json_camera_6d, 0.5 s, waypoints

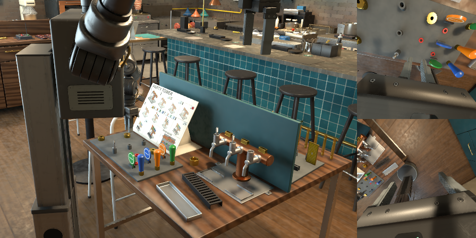R 176 -170 801, -2 93 36, 15 36 -92, 110. L -237 46 1687, -2 93 36, 60 30 -74, 22. Base. Camera 817, 2 -93 -36
{"right": {"position": [0.176, -0.170, 0.801], "rotation": [0.989, -0.032, 0.144, 0.146, 0.361, -0.921], "gripper": 0.110}, "left": {"position": [-0.237, 0.046, 1.687], "rotation": [0.801, -0.199, 0.564, 0.598, 0.303, -0.742], "gripper": 0.022}, "base": [0.000, 0.000, 0.000]}

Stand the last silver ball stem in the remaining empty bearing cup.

{"right": {"position": [0.177, -0.169, 0.800], "rotation": [0.989, -0.032, 0.144, 0.146, 0.360, -0.921], "gripper": 0.110}, "left": {"position": [-0.319, 0.067, 1.735], "rotation": [0.804, -0.201, 0.560, 0.595, 0.301, -0.746], "gripper": 0.022}, "base": [0.000, 0.000, -0.001]}
